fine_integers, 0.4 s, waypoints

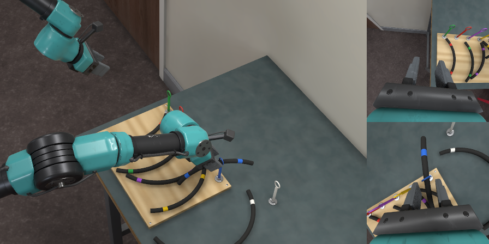R 868 -134 915, 54 -5 -84, -10 -100 0, 34. L 612 214 1016, 66 11 -74, 16 -99 0, 38. Camera 480 -1092 2328, 19 61 -77, 97 -26 3
86784,-13363,91461,29842,-1429,8749,3387,61164,21442,101559,-28646,-2357,-11053,3764

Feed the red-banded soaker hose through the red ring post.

84691,-15507,95788,29834,-1432,8829,3388,64938,14878,96413,-29191,-3183,-9218,3764
